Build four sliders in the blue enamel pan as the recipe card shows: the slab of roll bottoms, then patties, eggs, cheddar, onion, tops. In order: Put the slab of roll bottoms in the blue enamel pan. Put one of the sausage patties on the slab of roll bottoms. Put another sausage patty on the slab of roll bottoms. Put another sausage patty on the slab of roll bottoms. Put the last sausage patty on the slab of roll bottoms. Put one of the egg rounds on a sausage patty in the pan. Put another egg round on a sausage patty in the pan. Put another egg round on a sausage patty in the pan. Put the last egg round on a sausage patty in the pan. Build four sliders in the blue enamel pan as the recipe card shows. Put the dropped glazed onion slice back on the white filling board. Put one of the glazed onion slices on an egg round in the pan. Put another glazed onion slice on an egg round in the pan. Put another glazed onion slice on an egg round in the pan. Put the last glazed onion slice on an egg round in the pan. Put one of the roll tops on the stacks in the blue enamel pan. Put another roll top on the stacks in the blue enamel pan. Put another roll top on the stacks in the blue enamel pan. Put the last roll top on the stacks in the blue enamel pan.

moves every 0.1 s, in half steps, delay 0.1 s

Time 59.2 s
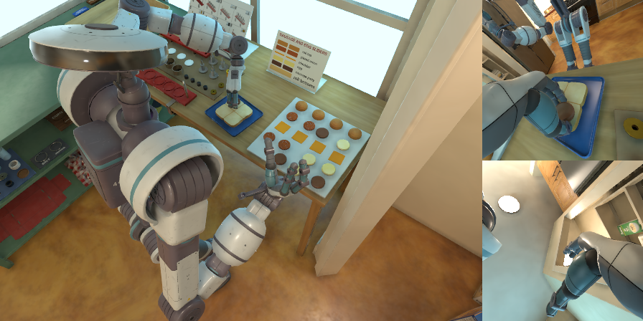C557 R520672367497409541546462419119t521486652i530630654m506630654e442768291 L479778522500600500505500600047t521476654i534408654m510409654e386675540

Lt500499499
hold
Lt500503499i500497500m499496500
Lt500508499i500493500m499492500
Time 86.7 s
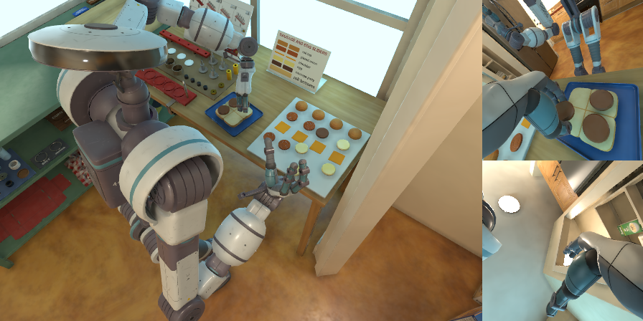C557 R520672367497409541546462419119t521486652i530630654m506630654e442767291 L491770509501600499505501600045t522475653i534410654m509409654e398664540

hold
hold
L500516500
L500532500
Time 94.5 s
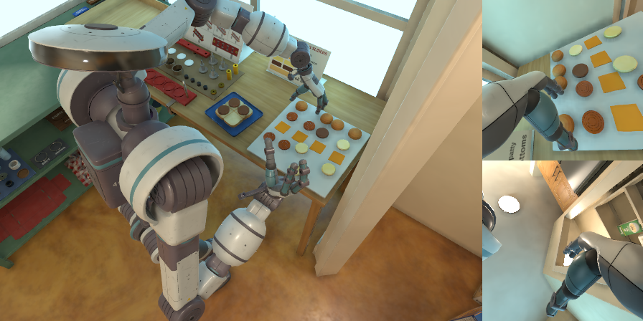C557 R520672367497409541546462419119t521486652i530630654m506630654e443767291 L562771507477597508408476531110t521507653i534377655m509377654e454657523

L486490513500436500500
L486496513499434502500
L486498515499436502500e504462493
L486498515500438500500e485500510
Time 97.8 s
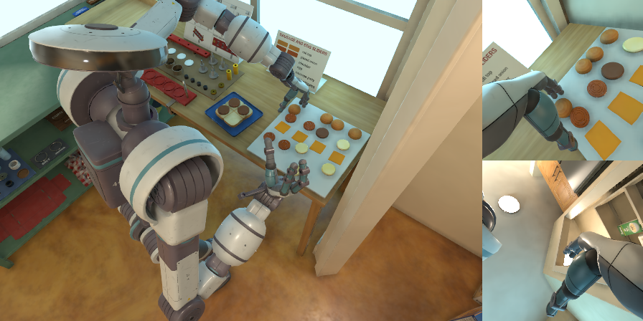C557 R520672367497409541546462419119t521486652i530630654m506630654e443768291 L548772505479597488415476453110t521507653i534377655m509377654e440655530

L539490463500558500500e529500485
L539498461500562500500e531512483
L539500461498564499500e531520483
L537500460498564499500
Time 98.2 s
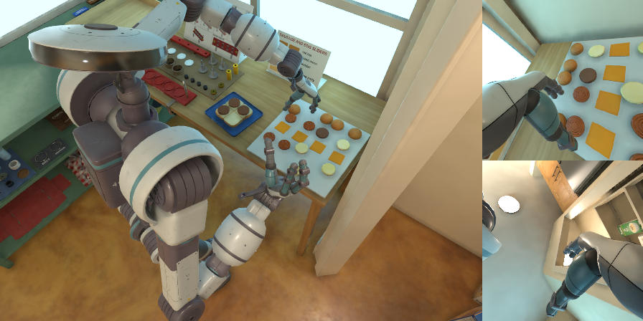C557 R520672367497409541546462419119t521486652i530630654m506630654e442767291 L555769497476597498404476490110t521507653i534377655m509377654e446655527

L537498460499564498500
L537498460501564498500
L539500463500564500500e538544475
L539500463500564500500e543544470
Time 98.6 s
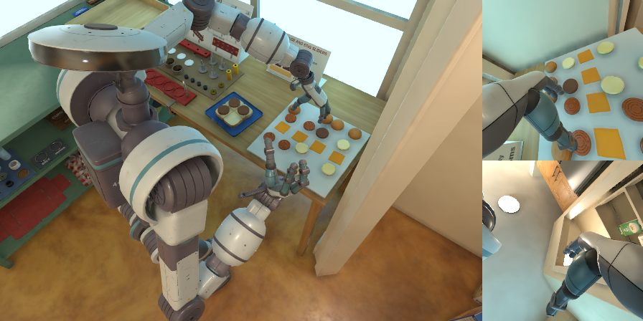C557 R520672367497409541546462419119t521486652i530630654m506630654e442767291 L564769488478597511412476541110t521507653i534377655m509377654e455665521

L537500460500564500500e545544464
L535498462500560500500e546538460
L531498467500556500500e546530458
L523502475500544500500e538524467
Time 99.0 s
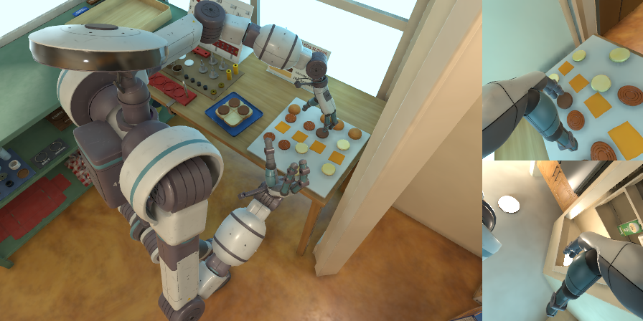C557 R520672367497409541546462419119t521486652i530630654m506630654e442767291 L572768481484597518436476573110t521507653i534377655m509377654e463671515

L517500484500528500500e525514476
L508500492500514500500e514506487
hold
hold
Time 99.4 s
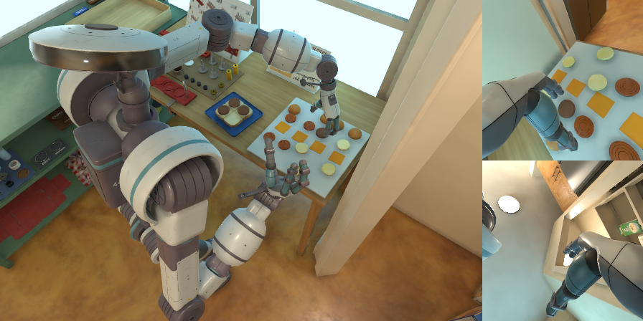C557 R520672367497409541546462419119t521486652i530630654m506630654e442768291 L576768477489597521455476586110t521507653i534377655m509377654e469675510

hold
L502514501
L502532499500498500500
L500542500500496500500
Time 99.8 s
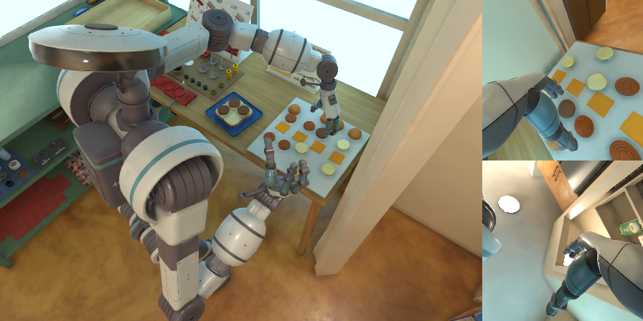C557 R520672367497409541546462419119t521486652i530630654m506630654e442767291 L576769477489597521455476586110t521507653i534377655m509377654e469676510

L498536508
L491522518500500500500
L487506526500506500500e490500508
L485500533501516498500e490498508
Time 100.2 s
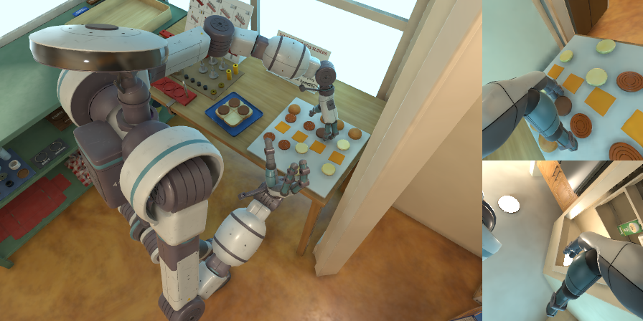C557 R520672367497409541546462419119t521486652i530630654m506630654e442768291 L575777479488597521453476585110t521507653i534377655m509376654e469681509

L488500538501526498500
L488502546500530500500
L492502556500532500500
L492500562500532500500
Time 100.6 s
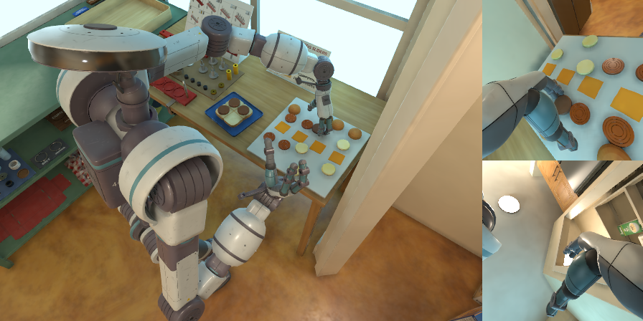C557 R520672367497409541546462419119t521486652i530630654m506630654e442767291 L573777487493597523468476592110t521507653i534377655m509376654e467682510

L493500564501526502500
L491500564501506502500e502498499
L490502560502486501500e489494511
L485500558502474501500e475492522
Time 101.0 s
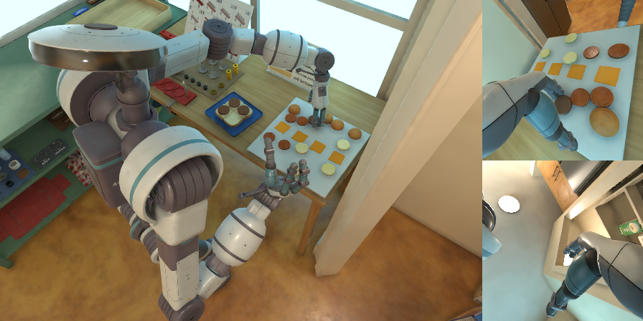C557 R520672367497409541546462419119t521486652i530630654m506630654e442767291 L571777500496597523483477596110t521507653i534377655m509376654e467684509

L479500556502468501500e468494529
L475500557500464500500e460494535
L471498556500466500500e455492536
L469500554500470500500e454492533
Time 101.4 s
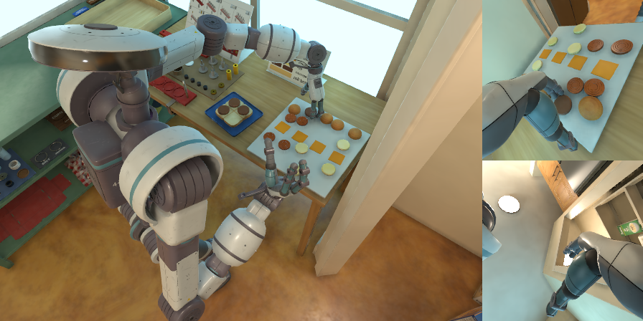C557 R520672367497409541546462419119t521486652i530630654m506630654e442767291 L567777513491597522463476590110t521507653i534377655m509376654e461682515

L468500551500474500500e456494532
L465500553500482500500e457496528
L463500554500488500500e460496525
L466498549500490500500e466496520
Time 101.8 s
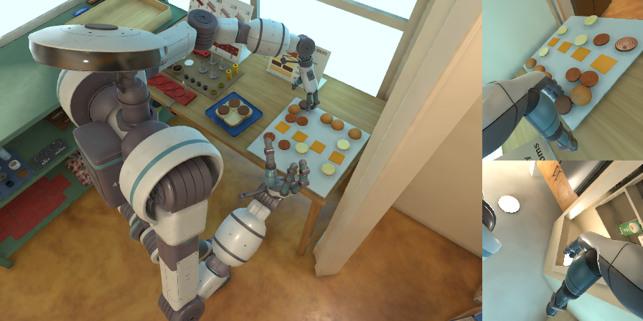C557 R520672367497409541546462419119t521486652i530630654m506630654e442767291 L558777525486597520446476580110t521507653i534377655m509376654e450681523

L470500542500488500500e469498517
L478502529500490500500e474496514
L482500520500492500500
L489500510500494500500
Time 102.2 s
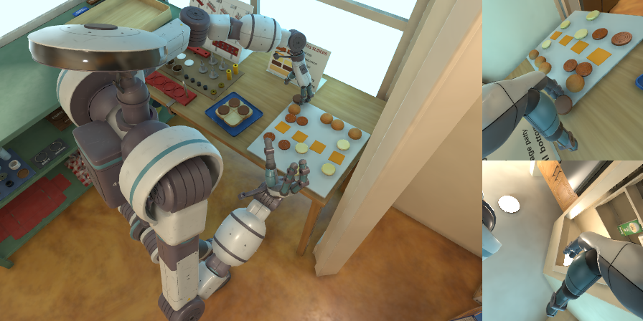C557 R520672367497409541546462419119t521486652i530630654m506630654e443767291 L553776533485597519440476576110t521507653i534377655m509376654e445680525

hold
hold
hold
hold
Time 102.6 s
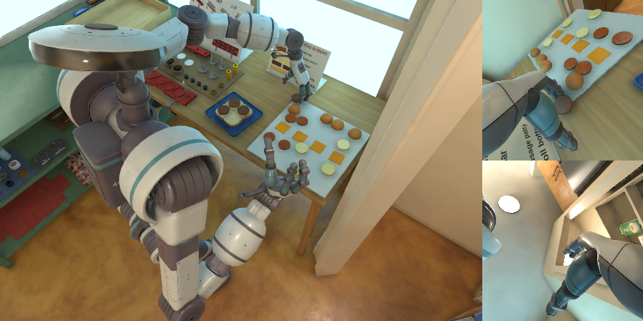C557 R520672367497409541546462419119t521486652i530630654m506630654e442767291 L551776534485597519438476575110t521507653i534377655m509376654e443680526

L508496494t500498500i500502500m500502500
L512492485498498499500t500496501
L510482484497482497500t500488502i500505501m500506500
L504474491495462495500t500497500i500502500m500503500
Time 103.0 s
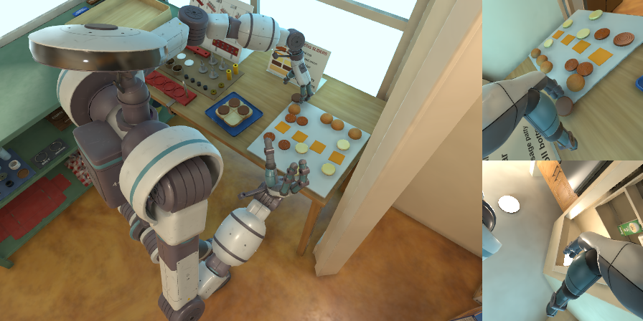C557 R520672367497409541546462419119t521486652i530630654m506630654e442768291 L553776533485597518437477574107t521506653i534379655m509378654e444680526

L502474494492446490500t500498499i500504500m500505500e452472527
L500482494493440488500t500500499i500504499m500505500e450470526
L502494494493436488500t500497499i500507499m500505500e452470525
L504504493493438486500t500494500i500504500m500506500
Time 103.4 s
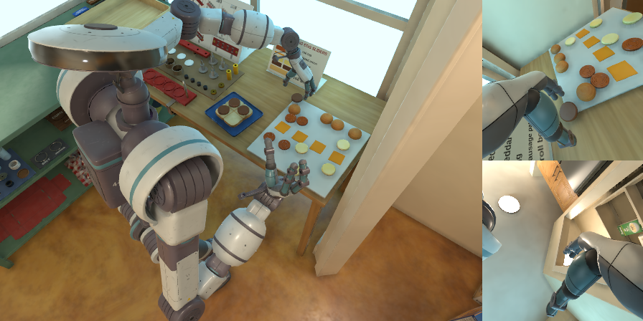C557 R520672367497409541546462419119t521486652i530630654m506630654e442767291 L554771531486599509414483548096t521500653i534384655m509383654e436674530

L503508495495444486500i500505500m500505500e480454513
L505502497499452489500t500494500i500506500m500505500e497440505
L504502499500456492500t500495500m500505500
L501510496500458492500t500495500i500506500m500505500e499478502
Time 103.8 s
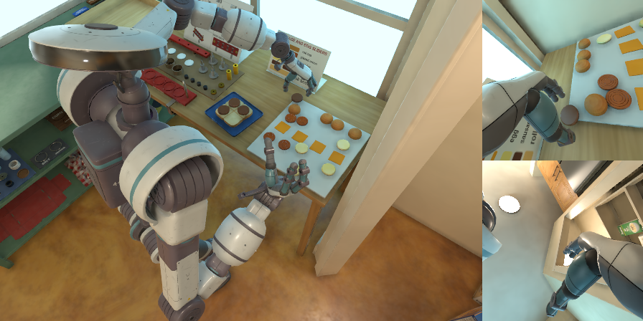C557 R520672367497409541546462419119t521486652i530630654m506630654e442767291 L555772529493600501400493505082t521493653i534392654m509391654e432663533

L501504498500458492500t500495500i500505500m500505500e486504505
L499508502500466494500t500495500i500505500m500505500
L501516502501476496500t500496500m500504500
L504522501501486496500t500495500i500503500
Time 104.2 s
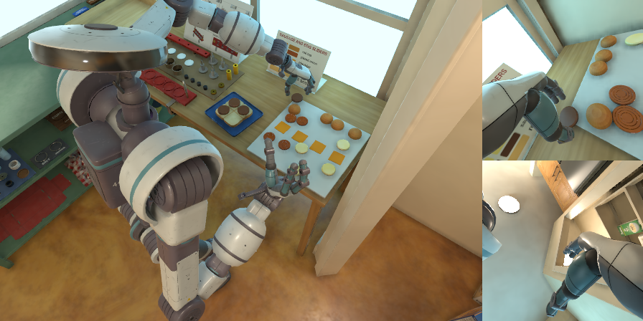C557 R520672367497409541546462419119t521486652i530630654m506630654e442767291 L555773529497600499402497480071t521488653i534397654m509396654e430664534

L502530499t500499500i500501500
L500534500t500498500i500501500m500501500
L501532498t500501500i500499500
L500524500
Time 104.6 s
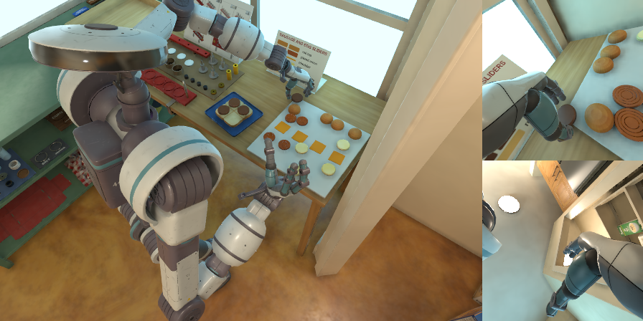C557 R520672367497409541546462419119t521486652i530630654m506630654e442767291 L556779529499600499403499474066t521485653i534400654m509398654e431669533

hold
hold
hold
hold
L500504500
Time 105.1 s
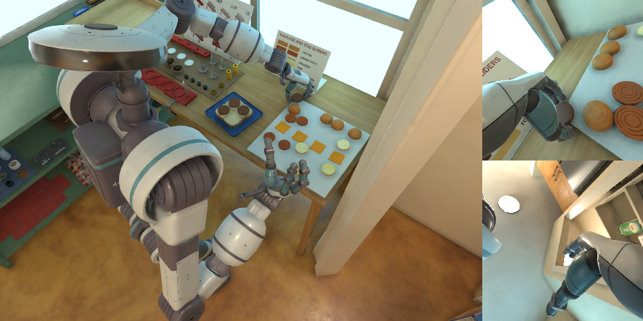C557 R520672367497409541546462419119t521486652i530630654m506630654e442767291 L556782529499600499403499474066t521485653i534399654m509399654e431671533

L500506500
L500508500
L500508500
L500510500
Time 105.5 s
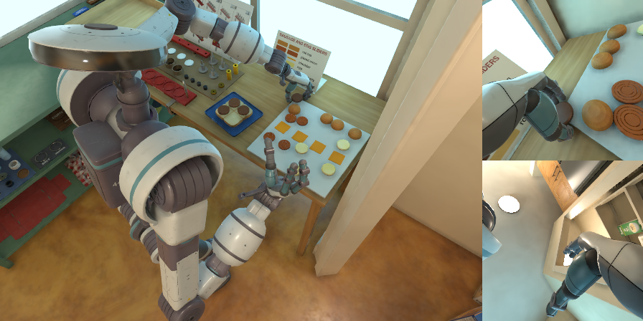C557 R520672367497409541546462419119t521486652i530630654m506630654e442767291 L556783529499600499403499474066t521485653i534399654m509399654e431671533

L500510500
L500500500
hold
hold
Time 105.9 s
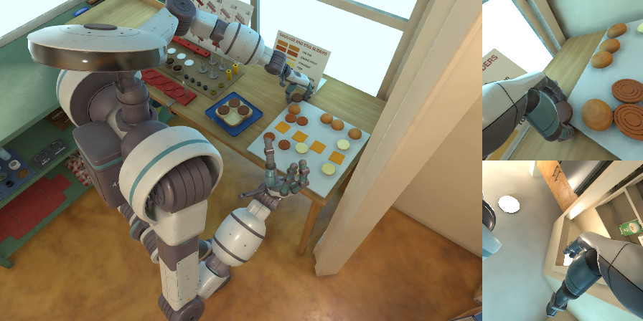C557 R520672367497409541546462419119t521486652i530630654m506630654e442767291 L556784529500600500403499474066t521485653i534399654m509399654e431672533

Lm500499500
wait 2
L499498502501500502500t500498500i500502500m500501500
Lt500495500i500505500m500505500
Lt500492500i500508500m500508500
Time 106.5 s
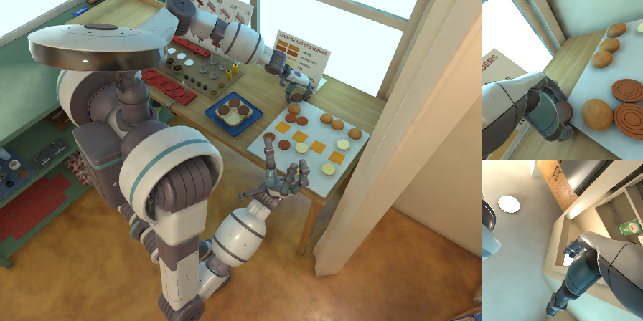C557 R520672367497409541546462419119t521486652i530630654m506630654e442767291 L556784529499600500403499474066t521485653i534399654m509399654e432672533

Lt500490500i500506500m500510500
Lt500498500i500501500m501500500
Li500501500m500500501
Lt500499500i500504500m500502500
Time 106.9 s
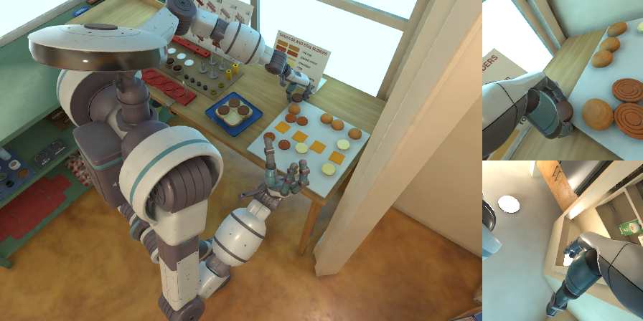C557 R520672367497409541546462419119t521486652i530630654m506630654e442767291 L556784529498600500403498474050t521477653i534406654m509407654e432672532

Lt500496500m500505500
L499500504t500495500
L498500508t500497500i500501500m500501500
L498500508m500501500
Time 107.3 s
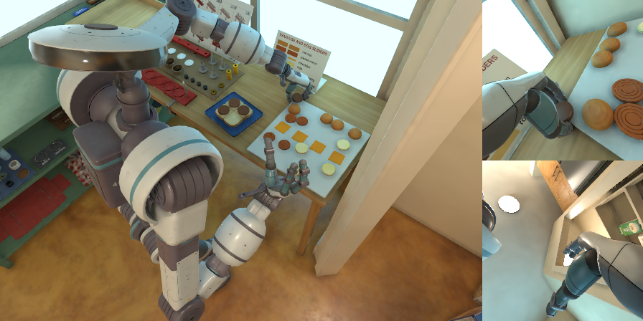C557 R520672367497409541546462419119t521486652i530630654m506630654e442767291 L556784530498600500403498474046t521476653i534409654m509409655e432672533

Lt500498500i500501500
Lm500502500
hold
L500498500t500498500i500501500
L500488500
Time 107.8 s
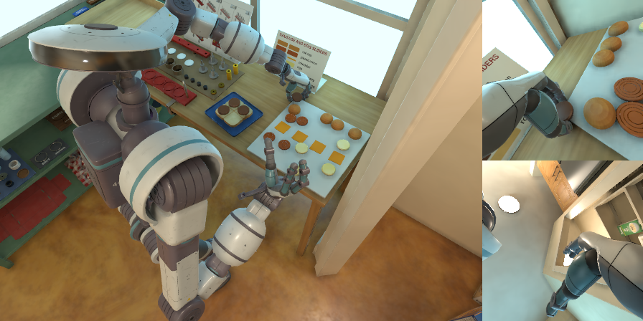C557 R520672367497409541546462419119t521486652i530630654m506630654e442767291 L556784530498600500403498474045t522475654i534410654m509410655e431672533

L498474499t500499500i500499500m500499500
L495456497t500501500m500498500
L487446493500504500500e479462509
L467444485500518500500e463452515
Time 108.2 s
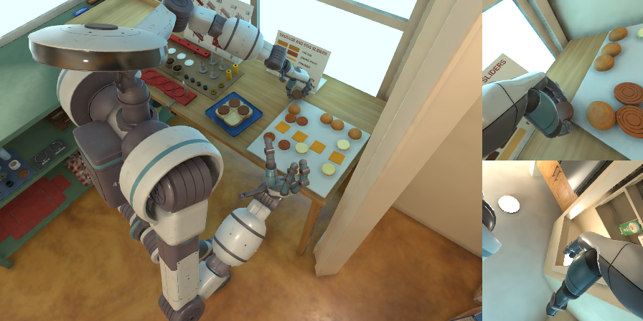C557 R520672367497409541546462419119t521486652i530630654m506630654e442767291 L555777530498600500403499475046t522476654i534409655m509409655e429669534

L444454477498534499500e447452519
L431478471498544501500t500499499e448458517
L431490471498548499500e451470512
L431498471498548499500e436510514
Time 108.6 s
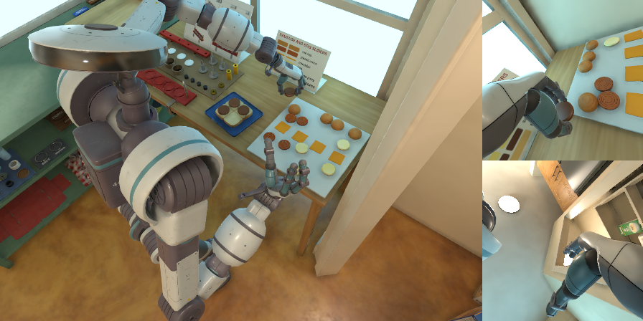C557 R520672367497409541546462419119t521486652i530630654m506630654e443767291 L543769525499600501400499500047t522476653i534408655m509408655e420659537

L429500471498550501500e418554513
L423506469498552501500e412580512
L419496470498558499500m500501499e416566505
L410502464498564501500t499499500e429548502
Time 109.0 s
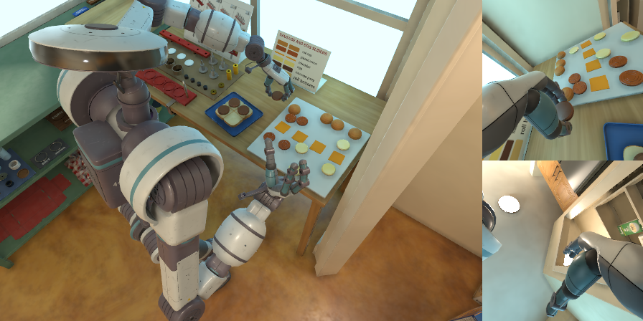C557 R520672367497409541546462420119t521486652i530630654m506630654e443767291 L528769519500600501407499536047t522476653i534408655m509408655e404666540

L409498461498566499500e442530499
L407504459498566501500e453524498
L407500461498566501500t500499501e461516498
L407500461497566503500e469510498
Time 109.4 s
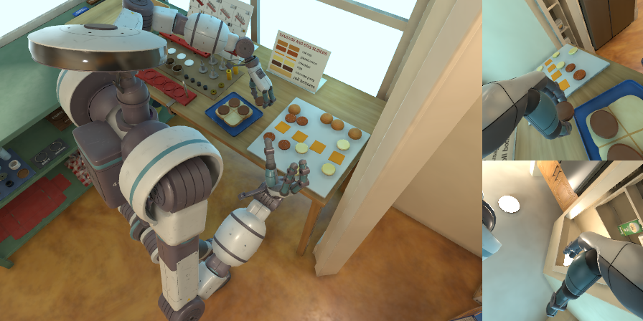C557 R520672367497409541546462419119t521486652i530630654m506630654e443767291 L509768510501600502434499575047t521476653i534408655m509409654e390674540

L407504461497566503500e476508498
L409500461497566503500t501498500m499500500e480502499
L413502462497564503500e485500500
L420502466497558503500e492500500
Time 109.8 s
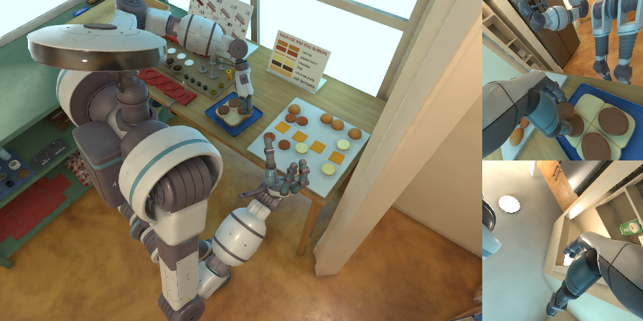C557 R520672367497409541546462419119t521486652i530630654m506630654e442767291 L487769501501600500482500598047t521476654i534408655m509408654e382675539

L442502476499542504500
L463506484499526504500
L482508491499512504500m501501501
Lt500499499
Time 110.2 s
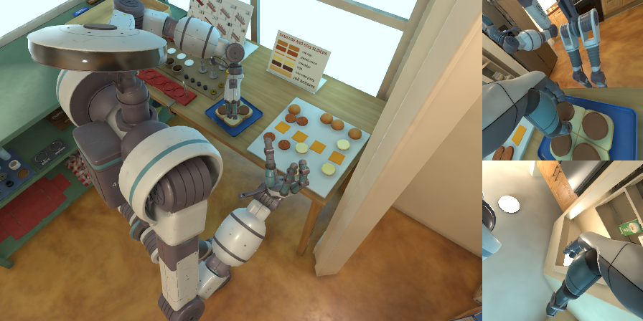C557 R520672367497409541546462419119t521486652i530630654m506630654e442767291 L478769497500600500504500600047t521475654i534408655m508408654e381675539

L500500500i500501500
Lt500499499
hold
hold
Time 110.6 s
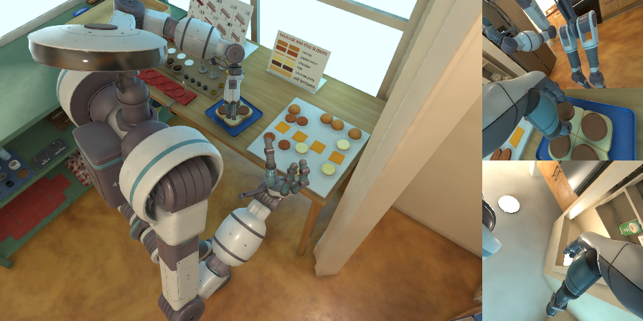C557 R520672367497409541546462419119t521486652i530630654m506630654e442767291 L478770497500600500504500600046t522475653i534409655m509409655e381675539

L501516498m500500499
L502532499
L502538499500502500500t500499500
L502532501
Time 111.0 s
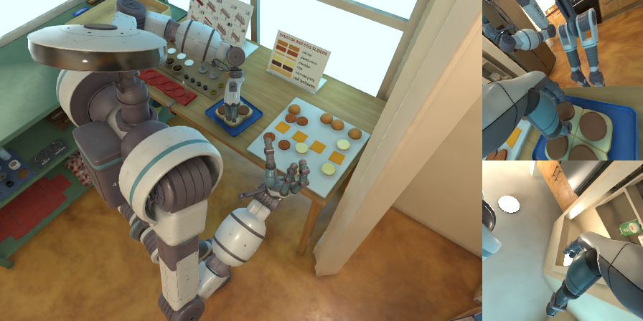C557 R520672367497409541546462419119t521486652i530630654m506630654e442767291 L478774497499600500504500600046t522475653i534409655m509409654e382677539

L500522500
Lt500499501
hold
hold
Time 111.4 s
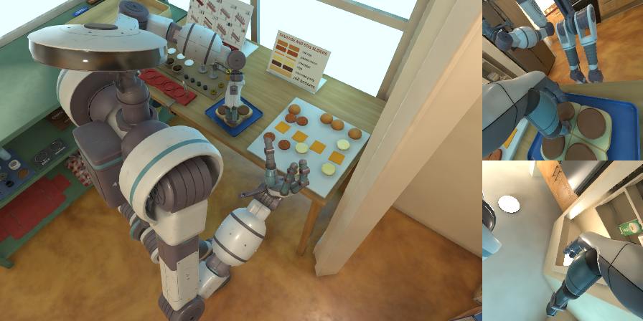C557 R520672367497409541546462419119t521486652i530630654m506630654e442767291 L478778497499600500505500600046t521475653i534409655m509408654e383679539

Lt499501500i500499500m500499500
Lt499505500i500495500m499495500
Lt500510499i499490500m499491500
Lt500509499i500493500m500493500
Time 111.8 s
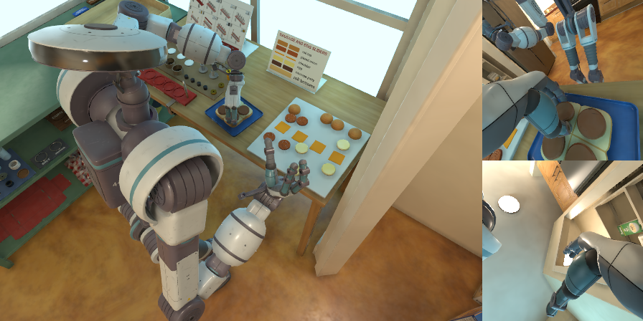C557 R520672367497409541546462419119t521486652i530630654m506630654e442767291 L478778497499600500505500600056t521480654i534404655m509404654e383679539

Lt501505500
Lt500501500
Lt500499500
Lt500499500
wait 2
L503484497e499488502
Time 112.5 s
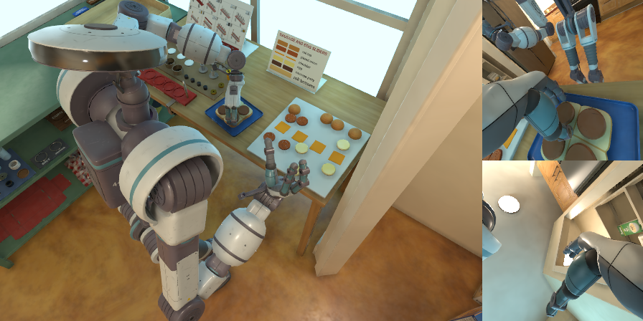C557 R520672367497409541546462419119t521486652i530630654m506630654e442767291 L478778497499600500505500600064t521484653i534400655m509400654e383679539

L508468492500498500500t500502500i500498500m500498500e501482502
L526458474502492501500i500497500e512482503
L541464453504484501500i500498500e526488503
L559476435506478502500t500504500i500496500m500496500e543494503
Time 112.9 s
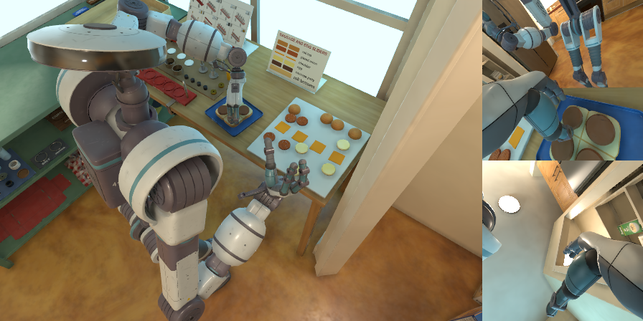C557 R520672367497409541546462419119t521486652i530630654m506630654e442767291 L481771493499600501501499600067t521485653i534398655m509398654e384676539

L569490425506472500500t500502500i500499500m500499500e556498500
L573500418508468500500t500504500i500496500m500496500e566502499
L573498420508468500500t500501500i500499500m500499500e571498496
L571498417508468500500t500504500i500496500m500495500e578498494
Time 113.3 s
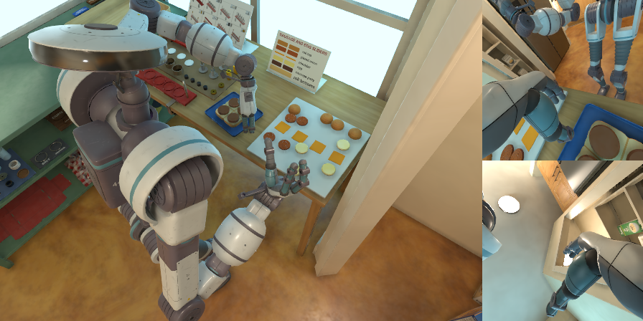C557 R520672367497409541546462419119t521486652i530630654m506630654e442767291 L496769477497600507480493598073t521489653i534395655m509395654e396675539

L573498418508468500500t500501500i500499500m500499500e584494489
L573500418506470500500t500504500i500496500m500496500e591494485
L575498420506470500500t500502500i500499500m500499500e594492479
L573502418506468502500t500505500i500496500m500496500e600496475
